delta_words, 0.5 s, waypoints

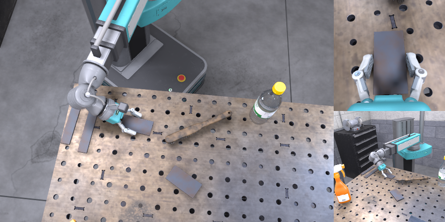R -99 945 343, 76 61 -21, -26 0 -97, 50. Camera 956, 0 92 38, 100 0 0

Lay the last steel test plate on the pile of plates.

R up 14 near 2 tipnear 1 cw 1 tipright 5 close 15
